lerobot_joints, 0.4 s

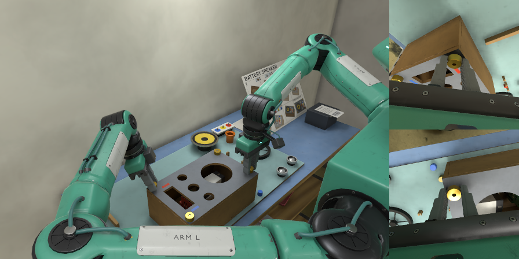R joints 111 20 -102 120 -75 76 -83, 412 -5 146, 0 0 -100, 1 100 0, 23. L joints 98 53 -95 97 115 -89 -87, 562 262 149, -22 -26 -94, 76 -65 0, 23. Torso joints 546. Base. Camera 15 618 716, 62 -59 -51, -69 -72 0
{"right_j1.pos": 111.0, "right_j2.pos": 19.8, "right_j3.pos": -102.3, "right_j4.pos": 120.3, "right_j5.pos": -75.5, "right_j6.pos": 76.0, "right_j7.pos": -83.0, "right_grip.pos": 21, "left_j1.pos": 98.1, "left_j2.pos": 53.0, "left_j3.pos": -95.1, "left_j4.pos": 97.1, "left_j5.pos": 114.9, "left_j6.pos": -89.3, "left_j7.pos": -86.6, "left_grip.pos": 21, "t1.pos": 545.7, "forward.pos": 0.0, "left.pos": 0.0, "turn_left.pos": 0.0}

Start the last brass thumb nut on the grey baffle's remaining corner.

{"right_j1.pos": 111.0, "right_j2.pos": 19.8, "right_j3.pos": -102.3, "right_j4.pos": 120.3, "right_j5.pos": -75.5, "right_j6.pos": 76.1, "right_j7.pos": -83.0, "right_grip.pos": 0, "left_j1.pos": 97.9, "left_j2.pos": 53.1, "left_j3.pos": -95.2, "left_j4.pos": 97.1, "left_j5.pos": 114.9, "left_j6.pos": -89.2, "left_j7.pos": -86.7, "left_grip.pos": 35, "t1.pos": 545.4, "forward.pos": 0.1, "left.pos": -0.1, "turn_left.pos": 0.0}
